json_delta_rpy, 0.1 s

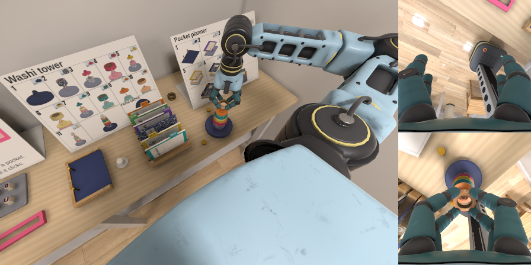R 330 -349 154, 0 -1 -100, -80 -60 1, 13, tips 20 -15 130, 19 15 130, -19 14 130, -19 -15 130. L 268 433 249, -1 0 -100, 34 -94 -1, 112, tips 19 66 131, 19 -66 131, -19 -66 131, -19 66 131. Base. Head -40 59. Camera 104 -43 557, 40 -33 -85, -64 -77 0

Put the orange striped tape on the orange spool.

{"right": {"grip": 0.00}}
